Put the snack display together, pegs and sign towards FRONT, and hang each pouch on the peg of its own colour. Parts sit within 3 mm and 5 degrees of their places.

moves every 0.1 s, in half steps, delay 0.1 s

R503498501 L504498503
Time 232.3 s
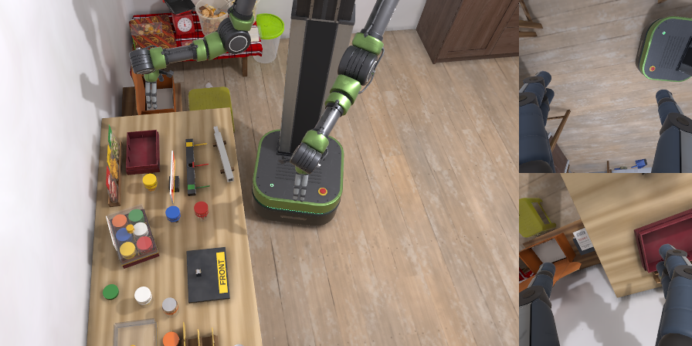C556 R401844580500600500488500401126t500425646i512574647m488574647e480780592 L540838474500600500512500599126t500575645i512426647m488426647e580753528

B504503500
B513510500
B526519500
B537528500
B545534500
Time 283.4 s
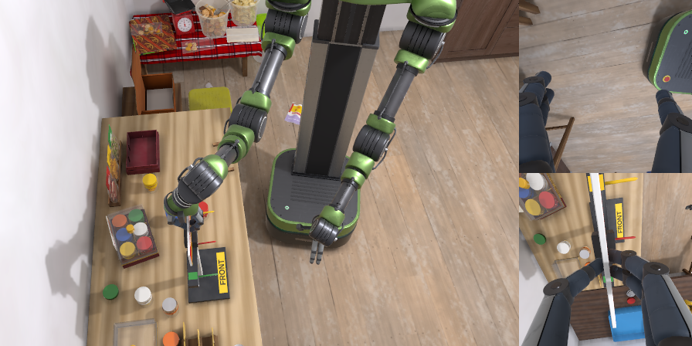C556 R453796406505600501599495510001t500492646i512509647m488510646e495772483 L559893441500600500512500599126t500575645i512426647m488426647e599809495

R502530504
R504528503
R504518503
R504508503
hold
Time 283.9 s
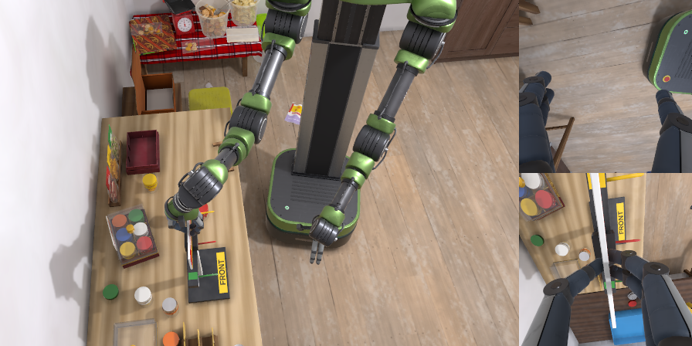C556 R453801406505600501599495510001t500492645i512509647m488510646e495775484 L559893441500600500512500599126t500575645i512426647m488426647e599809495

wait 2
Rt500507497i500493498m500494498
Rt500499500i500499500m500499500
Rt500498500i500502500m500501500
Rt500497500i500503500m500503500
Rt500497500i500504500m500504500
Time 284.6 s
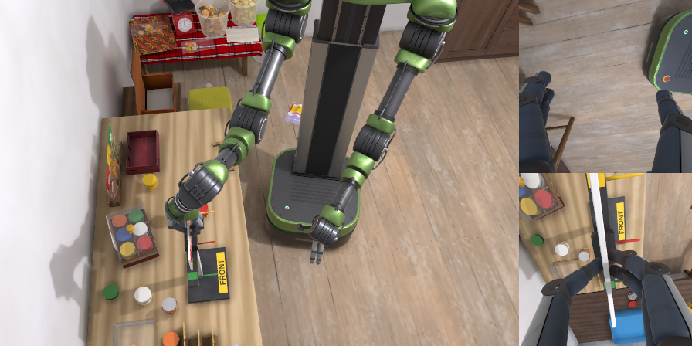C556 R453802406505600501599495510004t500490646i512511647m488511647e495775484 L559893441500600500512500599126t500575645i512426647m488426647e599809495

Rt500491500i500507500m500508500
Rt500493500i500505500m500506500
Rm500503500
hold
hold
hold
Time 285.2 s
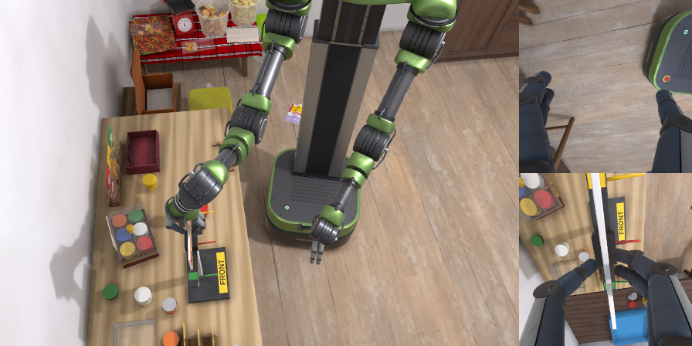C556 R453802406505600501599495510018t500482646i512517647m488518647e495776484 L559893441500600500512500599126t500575645i512426647m488426647e599809495

hold
R502478504
R502458504t500499500i500501500m500501500
R502432504
R501420506
R480422518
R457436536502500499500
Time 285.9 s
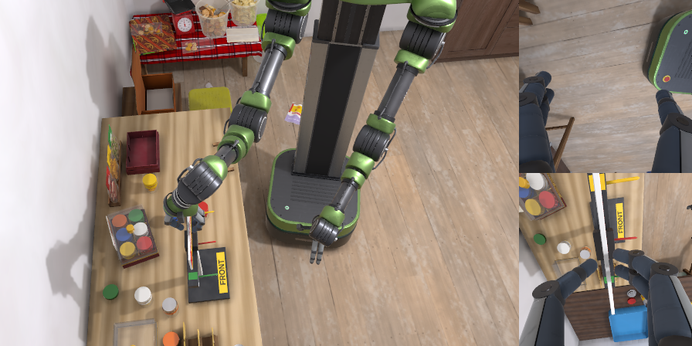C556 R453794406505600501599495510020t500481646i512518647m488519647e494772483 L559893441500600500512500599126t500575645i512426647m488426647e599809495

R427474557
R409510570502498499500
R397542582502498499500
R395556586502498499500
R395562587
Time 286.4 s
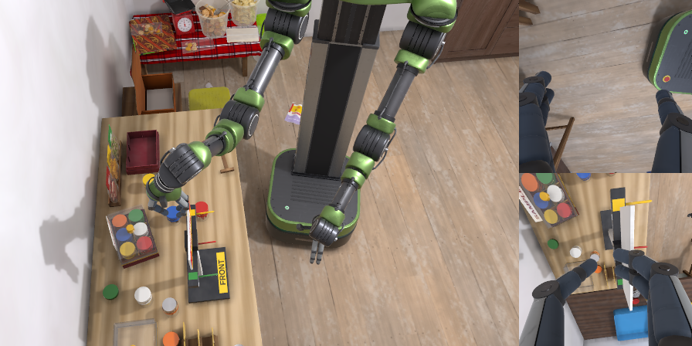C556 R440790415505600502599495510020t500481646i512518647m488519647e487773486 L559893441500600500512500599126t500575645i512426647m488426647e599809495

R398566588503498501500
R401566589
R402568591501498502500
R402570591501498502500
R402570593
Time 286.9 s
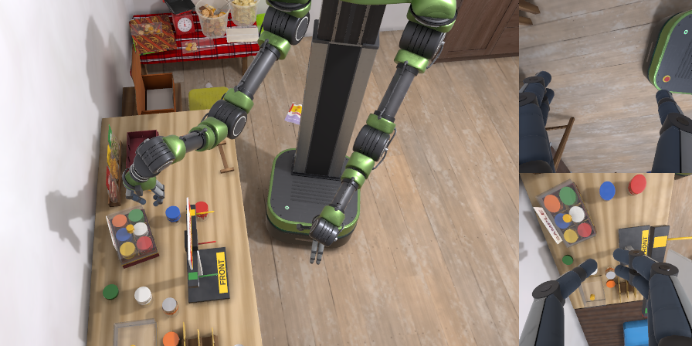C556 R420803431505600503599494511020t500481646i512518647m488519647e477784497 L559893441500600500512500599126t500575645i512426647m488426647e599809495

R405570594499498503500
R408570595499498503500
R408570595499496503500
R409570597499496503500
R409570598
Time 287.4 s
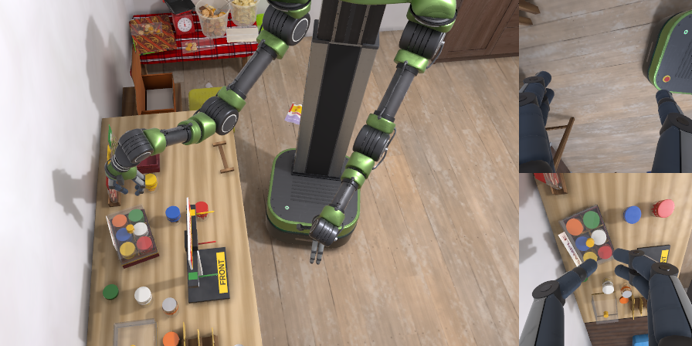C556 R401817448504600503599495513020t500481646i512518647m488519647e470793508 L559893441500600500512500599126t500575645i512426647m488426647e599809495

R410570600498498505500
R412570599
R415568600498498505500
R419566596497498504500
R426560591497498504500
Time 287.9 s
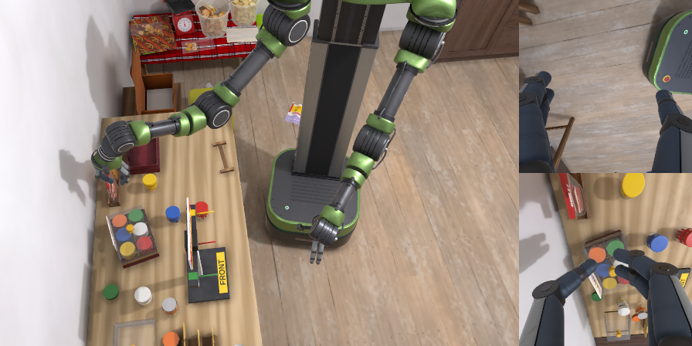C556 R383831466503600502599497515020t500481646i512518647m488519647e464799520 L559893441500600500512500599126t500575645i512426647m488426647e599809495

R440548575497498504500
R457536558
R475520536
R487510519499500503500
R497502508
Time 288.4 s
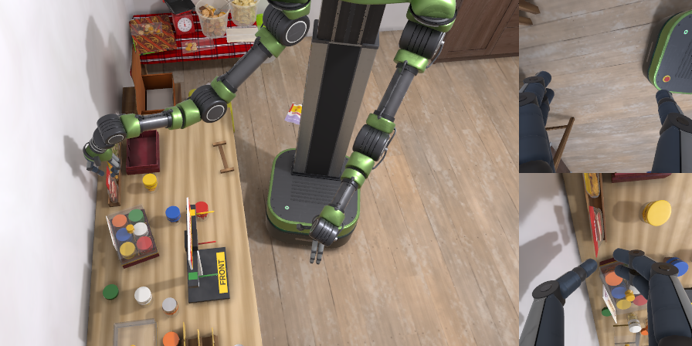C556 R371840480501600501599499516020t500481646i512518647m488519647e460801528 L559893441500600500512500599126t500575645i512426647m488426647e599809495

hold
hold
hold
R497508499
R491522495
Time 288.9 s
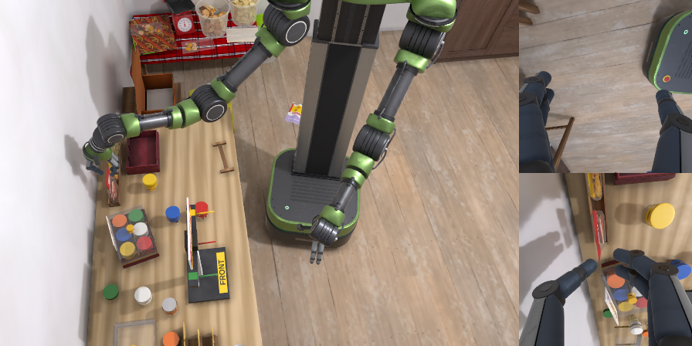C556 R370841481500600500599500516020t500481646i512518647m488519647e460802528 L559893441500600500512500599126t500575645i512426647m488426647e599809494

R486542493500502500500
R483554493
R489558496
R495554498
R498546501
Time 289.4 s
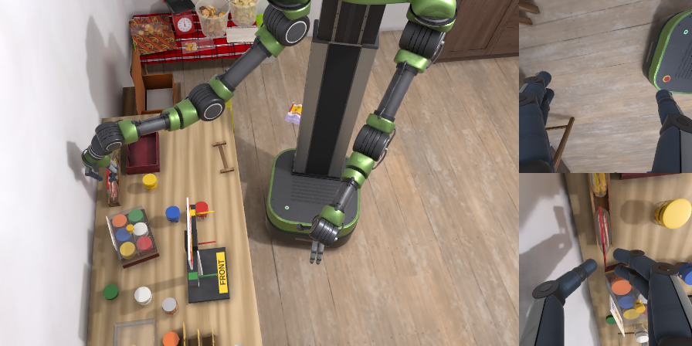C556 R368850479501600501599499515020t500481646i512518647m488519647e458799527 L559893441500600500512500599126t500575645i512426647m488426647e599809494

R501540502
R504526503
R504514503
hold
Rt500505500i500495500m500496500
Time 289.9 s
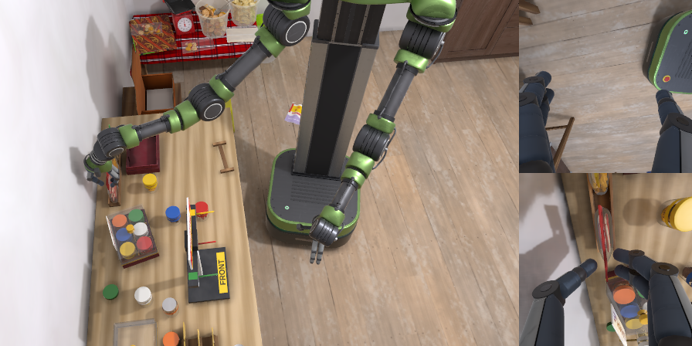C556 R367856479501600501599499515020t500481646i512518647m488519647e458799527 L559893441500600500512500599126t500575645i512426647m488426647e599809495

Rt500506500i500494500m500495500
Rt500506500i500494500m500495500
Rt500506500i500494500m500495500
Rt500506500i500494500m500495500
Rt500506500i500494500m500495500
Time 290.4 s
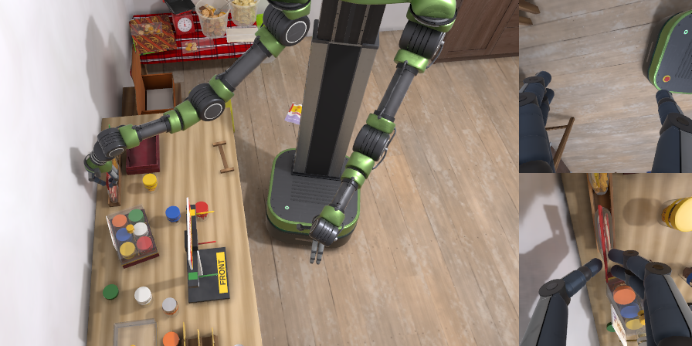C556 R367856479500600501599500515006t500488646i512511647m488513647e458799528 L559893441500600500512500599126t500575645i512426647m488426647e599809495

Rt500506500i500494500m500495500
Ri500495499m500495500
Rt500502499i500497499m500499500
Rt500505497i500495497m500497498
Rt500509495i500493496m500494497
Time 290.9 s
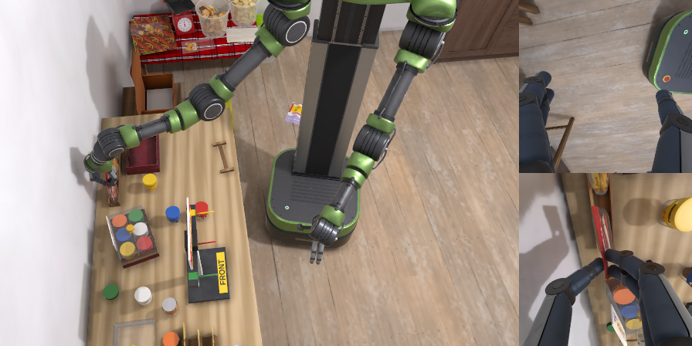C556 R367856479500600501599500515000t500492647i512507648m488509647e458799528 L559893441500600500512500599126t500575645i512426647m488426647e599809494

Rt500510495i500492496m500493497
R503494501
R503480501
R503464501
R503446501
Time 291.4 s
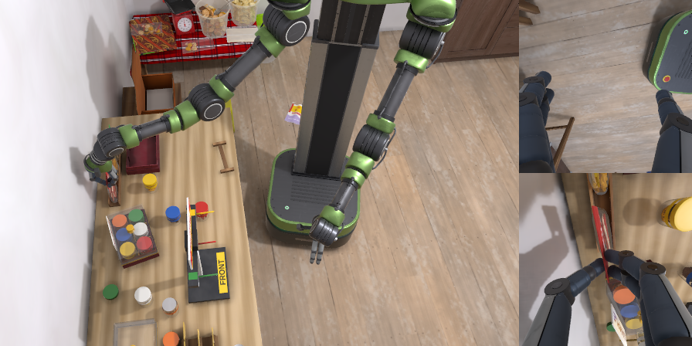C556 R367856479500600501599499515000t500493645i512507647m488509647e458799527 L559893441500600500512500599126t500575645i512426647m488426647e599809495

R504436503
R504436503
R504444503
R504460503
hold
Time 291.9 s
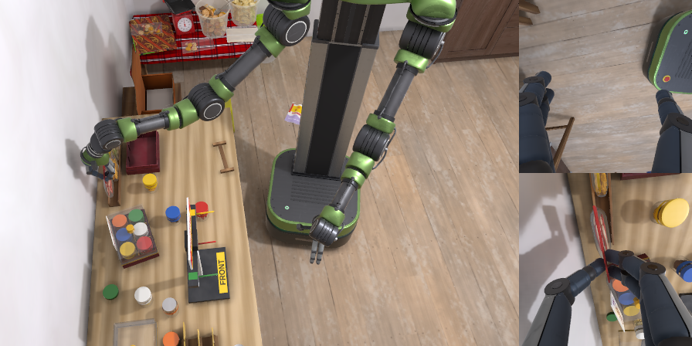C556 R367845479500600501599500515000t500493645i512507647m488509647e458799527 L559893441500600500512500599126t500575645i512426647m488426647e599809495

hold
hold
hold
R513486500
R527474496
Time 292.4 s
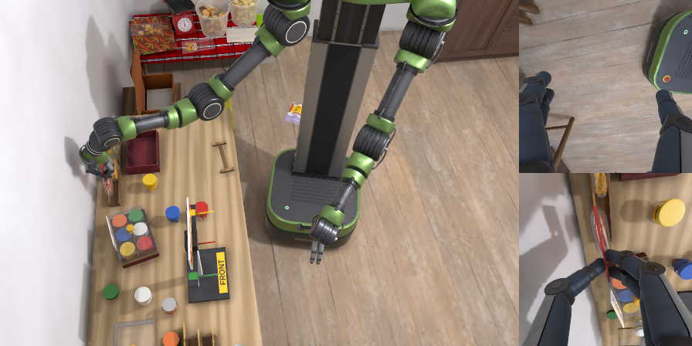C556 R367843479500600501599500515000t500493645i512507647m488509647e458798527 L559893441500600500512500599126t500575645i512426647m488426647e599809495

R549456490499502503500
R570444484500502504500
R596438479501502506500
R617438475502502508500
R634446474502502508500
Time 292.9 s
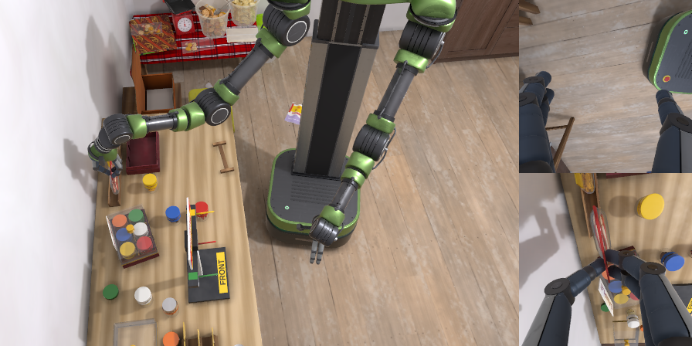C556 R378835476498600500599502514000t500493645i512507647m488509647e463804527 L559893441500600500512500599126t500575645i512426647m488426647e599809495

R640454473499502507500
R645464475501502506500
R647470474501502506500
R648476476501502506500
R650478475501502506500
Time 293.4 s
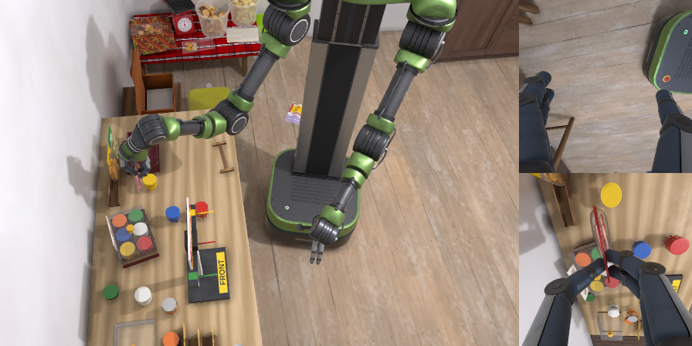C556 R404827471492600500599508513000t500493645i512507647m488509647e478816525 L559893441500600500512500599126t500575645i512426647m488426647e599809494

R650478475498502505500
R650478475498502505500
R650478475499502507500
R647478474499502507500
R648478472502500508500
